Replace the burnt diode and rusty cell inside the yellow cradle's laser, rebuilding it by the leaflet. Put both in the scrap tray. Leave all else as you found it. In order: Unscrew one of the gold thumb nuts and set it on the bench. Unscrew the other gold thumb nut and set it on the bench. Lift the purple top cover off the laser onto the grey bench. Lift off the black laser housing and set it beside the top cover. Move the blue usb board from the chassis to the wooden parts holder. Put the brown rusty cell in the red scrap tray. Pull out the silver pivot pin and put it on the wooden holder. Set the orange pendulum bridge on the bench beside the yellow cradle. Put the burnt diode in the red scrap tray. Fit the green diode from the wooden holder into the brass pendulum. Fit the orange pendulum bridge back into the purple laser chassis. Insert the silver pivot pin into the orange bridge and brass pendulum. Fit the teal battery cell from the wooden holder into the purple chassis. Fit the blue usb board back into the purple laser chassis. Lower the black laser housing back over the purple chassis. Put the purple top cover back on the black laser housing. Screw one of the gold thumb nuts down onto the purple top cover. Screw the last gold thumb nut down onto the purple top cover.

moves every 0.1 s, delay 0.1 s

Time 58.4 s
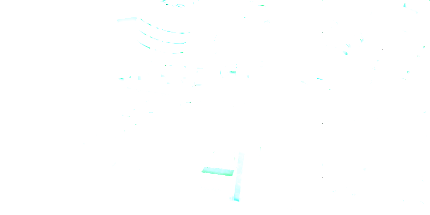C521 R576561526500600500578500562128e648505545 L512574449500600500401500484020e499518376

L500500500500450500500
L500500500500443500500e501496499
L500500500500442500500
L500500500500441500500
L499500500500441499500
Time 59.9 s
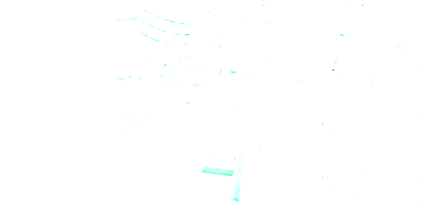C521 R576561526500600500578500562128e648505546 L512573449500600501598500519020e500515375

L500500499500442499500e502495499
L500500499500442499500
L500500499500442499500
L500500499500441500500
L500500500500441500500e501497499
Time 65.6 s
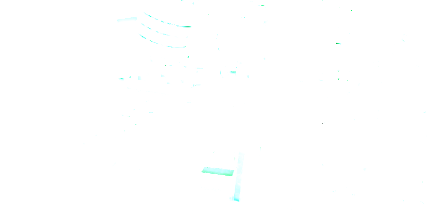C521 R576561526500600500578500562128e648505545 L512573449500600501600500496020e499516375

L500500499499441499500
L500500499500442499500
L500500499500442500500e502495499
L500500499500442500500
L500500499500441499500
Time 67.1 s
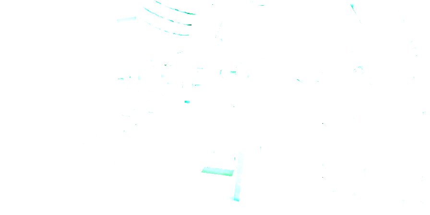C521 R576561526500600500578500562128e648505545 L512571449500600500427500568020e501511375

hold
L500496500
L499492501500501500500
L494489507500507500500
L489489514500514500500
L482496521500521500500e498489518
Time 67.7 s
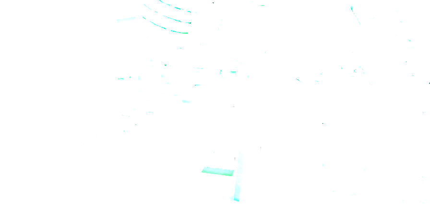C521 R576561525500600500578500562128e648505545 L511568450500600500430500571020e501510376

L478506526500525500500
L478520525501524500500
L482534521501521501500
L486544515501516501500
L490548511501512501500e495512511
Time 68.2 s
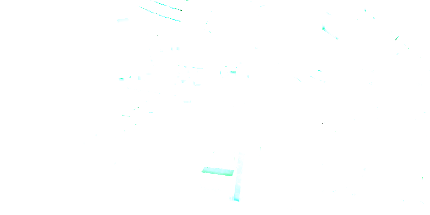C521 R576561526500600500578500562128e648505545 L500575462501600499465501594020e498509388

L493543508501508501500
L495534506501506500500
L497523503
L499515501500501500500
L500510500
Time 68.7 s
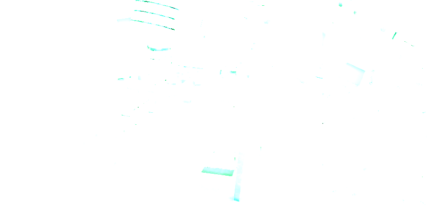C521 R576561526500600500578500562128e648505545 L496596467500600500480500598020e496515393

L500507500
L500504500
L500502500
hold
hold
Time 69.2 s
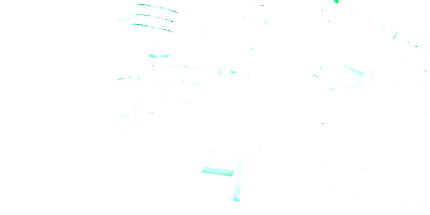C521 R576561526500600500578500562128e648505545 L496600467500600500480500598020e496516393

L500500499500500500510
L500500500500500500508
hold
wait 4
L500496500
L500491499
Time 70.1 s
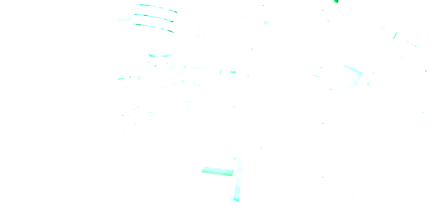C521 R576561526500600500578500562128e648505545 L496600467500600500480500598028e496516393

L500482500
L500474500
L501467500e503488497
L500463500e504485498
L500462500e504486499
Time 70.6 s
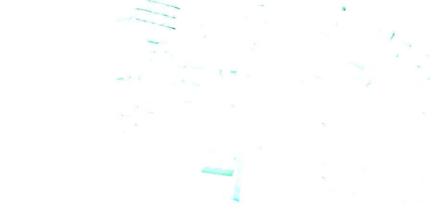C521 R576561526500600500578500563128e648505545 L497588467500600500480500598028e497512392

L501463500500501500500e504488499
L503466496500504500500e504490497
L507471489499509500540e504492491
L514480479500518500540
L521490470500527500540
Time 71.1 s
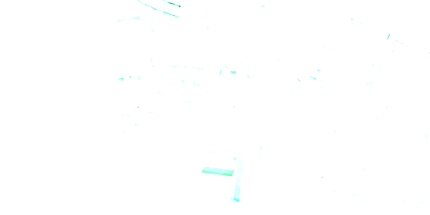C521 R576561526500600500578500562128e648505546 L498569464500600500487500599028e499506389

L524500465500530500540
L523507467499529500540
L517511475499522500540
L511512485499513499540
L505510493499506499500
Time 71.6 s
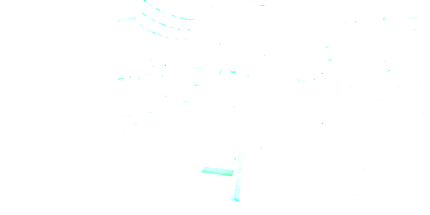C521 R576561526500600500578500562128e648505546 L509569448499600501536500593108e500514374

L501506498
L500503500
hold
hold
hold
L501503500
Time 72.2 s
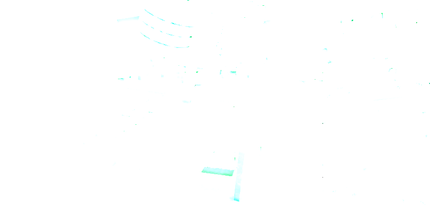C521 R576561526500600500578500562128e648505546 L511572446500600500541500591127e500515372

L501507500
L500512500
L500515500
L500512500
L500507500500500500476
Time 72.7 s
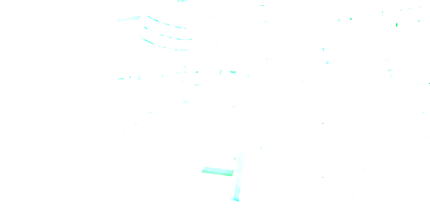C521 R576561526500600500578500562128e648505545 L511577446500600500541500591127e500517372

L500503500
hold
hold
L500500500
hold
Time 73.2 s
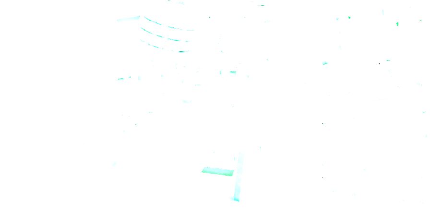C521 R576561526500600500578500562128e648505545 L511578446500600500541500591111e500517372

hold
L500496500
L500491500
L500483500e502491500
L500477502
L500476509
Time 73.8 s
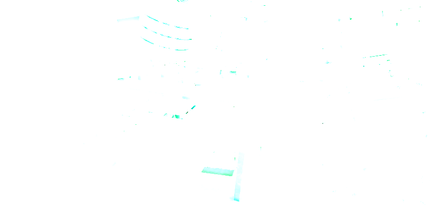C521 R576561526500600500578500562128e648505545 L511574446500600500541500591111e500516372

L501482517
L501493530
L502504541
L502512548
L502517551
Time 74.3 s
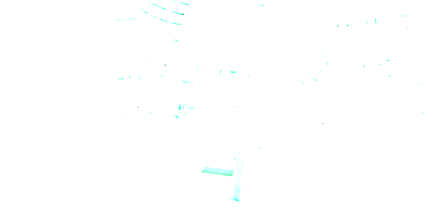C521 R576561526500600500578500562128e648505545 L511568459500600499541501591111e499507386

L502522550e500495547
L502527547e502499544
L501533541e501507539
L501537534e501512533
L500538524e500515524
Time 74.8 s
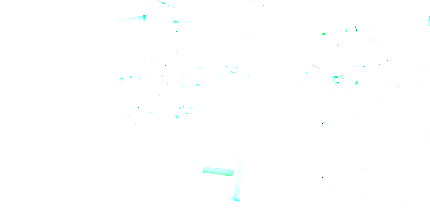C521 R576561526500600500578500563128e648505545 L513581485500600499541501591111e499506412

L500536515e500514518
L500530508
L500524502
L499516500
L500509500
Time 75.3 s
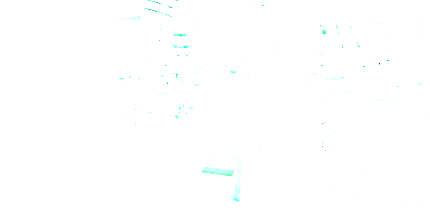C521 R576561526500600500578500562128e648505546 L513599493500600499541500591111e499513421

L500505500
L500503500
hold
hold
L500501500500500500517
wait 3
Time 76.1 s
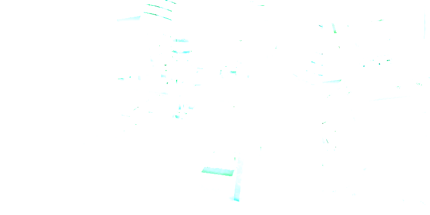C521 R576561526500600500578500562128e648505546 L513602493500600500541500591111e499514422

hold
L500500500
L500497500
L500494500
L500488500
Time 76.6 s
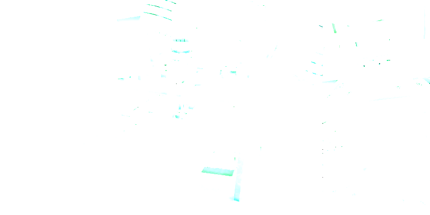C521 R576561526500600500578500562128e648505546 L513601493500600500541500591128e499514422

L500480500
L500472497
L500466493e502484489
L499463487e501483483
L499463479e500485476
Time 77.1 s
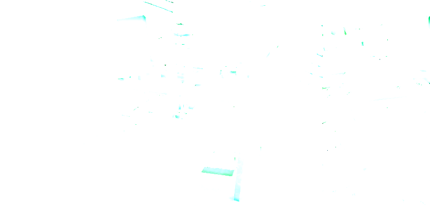C521 R576561526500600500578500562128e648505546 L513587491500600500541500591128e500509418

L498466470e499488468
L498472462
L498479456
L498486451
L498491449
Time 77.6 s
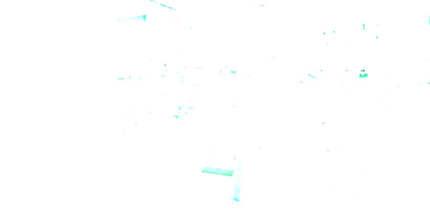C521 R576561526500600500578500562128e648505546 L512571471500600501541500591128e499504399

L498495450
L498500456
L498506467
L499511479
L499515490
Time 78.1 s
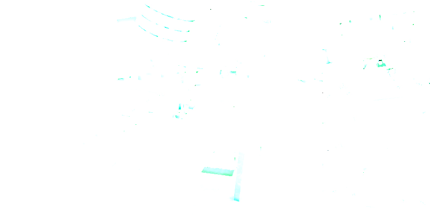C521 R576561525500600500578500562128e648505546 L511571448500600501541499591128e500513375

L499513496
L500508499
L500504500
hold
hold
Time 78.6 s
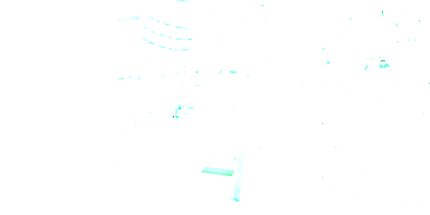C521 R576561526500600500578500562128e648505546 L511576446500600500541500591128e500517372

hold
L500504500
L500508500501501500500e501500498
L500513500
L500516500
L500514500
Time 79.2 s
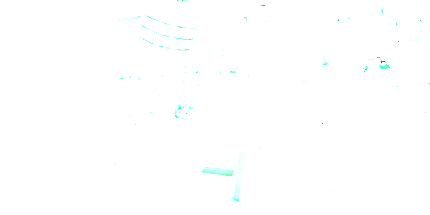C521 R576561526500600500578500563128e648505546 L511579446500600501542500591128e500517372

L500508500500500500475
L500504500
L500501500
hold
hold
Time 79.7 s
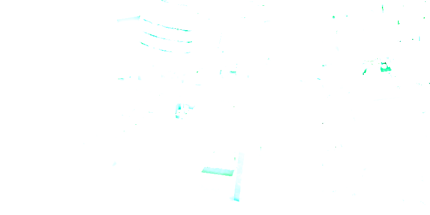C521 R576561526500600500578500562128e648505546 L511584446500600500542500591118e500518372

hold
L500499500
L500495500
L500490500
L500482500
L500474500
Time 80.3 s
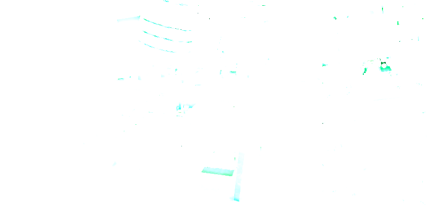C521 R576561526500600500578500562128e648505546 L511581446500600500542500591111e500518372

L500467500
L500463500
L500462500e503483505
L501463500
L502466502
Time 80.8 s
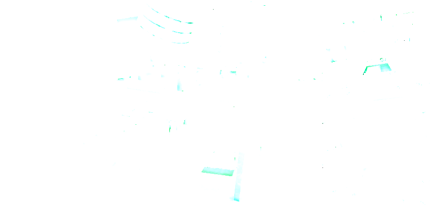C521 R576561526500600500578500562128e648505546 L511563446500600501542499591111e501512373

L503471507
L508483516
L515497525
L520510535
L524520542e500484539
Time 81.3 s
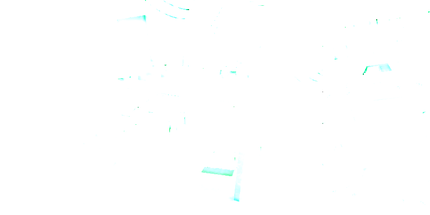C521 R576561526500600500578500562128e648505545 L515551453500600500542500591111e501503382

L525526544e501486543
L525529543e501492544
L523533539e501499543
L519537534501499500500e502504539
L514538525e501508530
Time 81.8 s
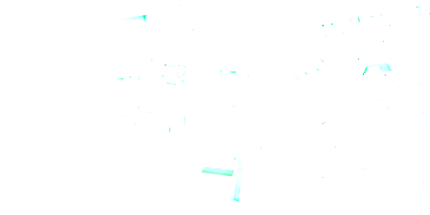C521 R576561526500600500578500562128e648505546 L528566476500600499542501591111e502498406

L509537516e499511521
L504531508e497511512
L501525503e497509506
L500517500e498506503
L500511499e499504502
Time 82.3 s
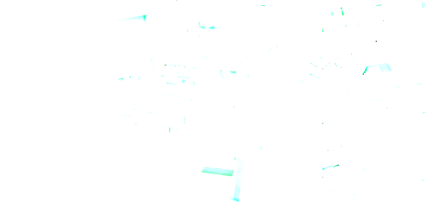C521 R576561526500600500578500563128e648505545 L533584484500600500541500591111e502503417

L500506500
L500503500
hold
hold
L500500500500500500517
hold
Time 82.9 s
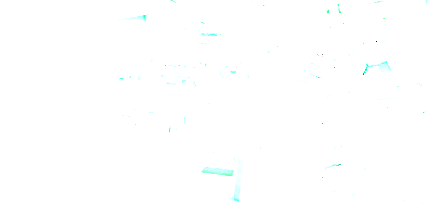C521 R576561526500600500578500562128e648505546 L533588484500600500541500591111e501504417

hold
hold
hold
hold
L500498500
L500494500
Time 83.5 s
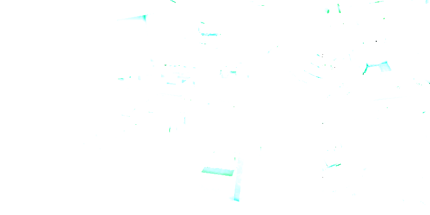C521 R576561526500600500578500562128e648505546 L533588484500600500541500591128e501504417

L500488500
L500481500
L498475498500500500460
L496473493499500500460
L491476485499500500460
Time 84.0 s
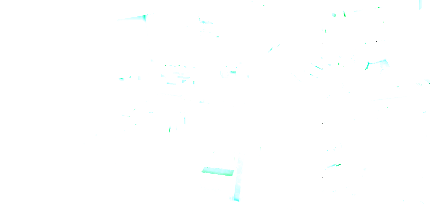C521 R576561526500600500578500562128e648505546 L532578483500600500541500591128e502501415

L485481476e497497469
L479487467e495502460
L475492460500500500460e495510454
L475497461500500500460e496514455
L478502465499500500460e498515462
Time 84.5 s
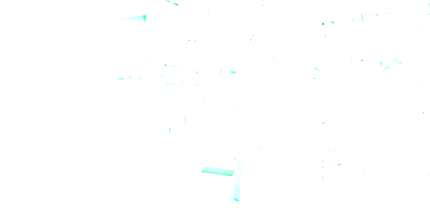C521 R576561526500600500578500562128e648505546 L522570466500600501541499591088e500502397

L484508474499500500460
L491513485499500500460
L496515493499500500460
L498513498499500501471
L500509500
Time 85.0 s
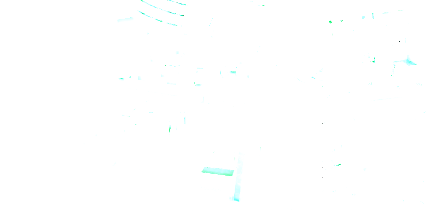C521 R576561526500600500578500562128e648505546 L515575456500600500541500591017e499509383

L500505501
L500503500
hold
hold
hold
L500502500
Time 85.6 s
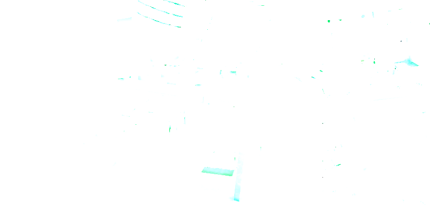C521 R576561526500600500578500562128e648505546 L515578457500600500541500591017e499510384

L500504500501500500500
L500507499
L500509499
L500507500
L500504500500500499483
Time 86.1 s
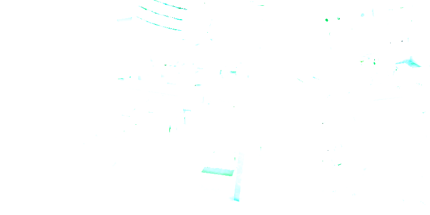C521 R576561526500600500578500562128e648505546 L515581456500600500541500591017e498511383

hold
L500501500500500500500
hold
hold
hold
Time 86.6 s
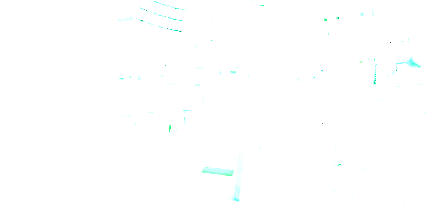C521 R576561526500600500578500562128e648505546 L515581456500600500541499591005e498512383

L500499500
L500496500
L500491500
L500483500
L500475500
L500468500e504487501
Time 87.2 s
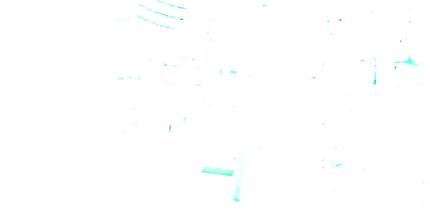C521 R576561526500600500578500562128e648505546 L515576456500600501541499591005e499511383

L500465501e505485502
L498466502e504487503
L495470503e503489504
L487480507
L478492512
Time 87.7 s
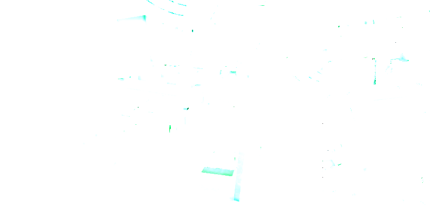C521 R576561526500600500578500562128e648505545 L514558457500600501542499591005e501504384

L467506518
L459515522
L456520524500500501500
L455521525e497502525
L454521526
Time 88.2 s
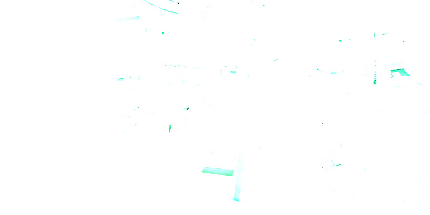C521 R576561526500600500578500562128e648505545 L494564469501600500542500591005e499505393

L454521526
L459521523
L465519519
L475516513
L485514508
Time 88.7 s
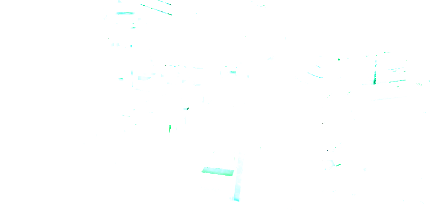C521 R576561526500600500578500562128e648505545 L472574481501600500541500591005e498509409

L493511504
L498508502
L500506500
L500504500
L500502500
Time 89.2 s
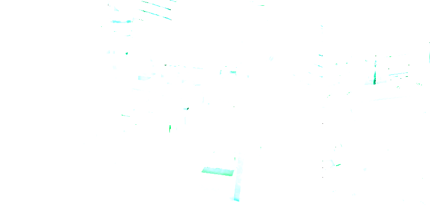C521 R576561526500600500578500562128e648505545 L469579482500600500541500591005e497512412

Le501496501
hold
hold
hold
L500501499
L500502499
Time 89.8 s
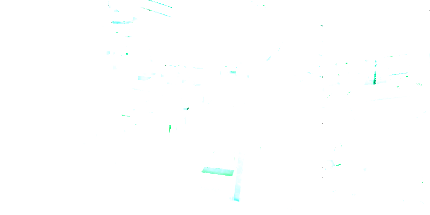C521 R576561526500600500578500562128e648505546 L469580482500600500542500591005e498511413

L500504499
L500505500
L500506500
L501506500
L501506500
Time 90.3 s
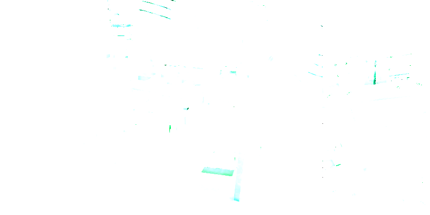C521 R576561526500600500578500562128e648505546 L469582482500600500541500591005e497512412

L500505500
L499505500
L500504500
L500502500
L500501500
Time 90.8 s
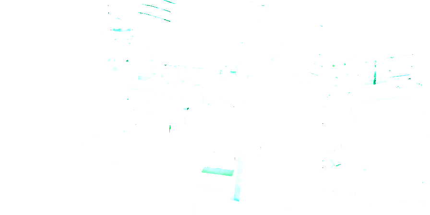C521 R576561526500600500578500562128e648505546 L469585482500600500541500591005e497513412

hold
hold
L500501500499500500512
hold
L500501500500500500500
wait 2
